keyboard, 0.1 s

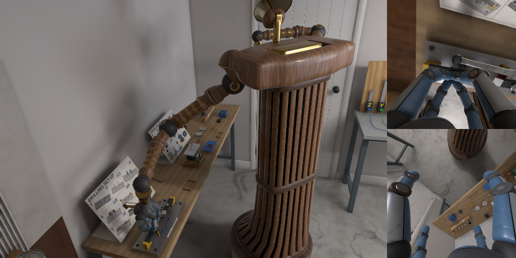R 423 664 2077, 1 100 0, -94 1 33, 195, tips 0 -110 179, 109 0 179, 0 109 179, -109 0 179. L -313 1104 1066, 0 100 0, -62 0 78, 3, tips 0 11 175, 12 0 176, 0 -11 175, -13 2 176. Base. Camera 1195, -4 46 89, 100 8 0

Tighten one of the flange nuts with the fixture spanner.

L> e11 x2
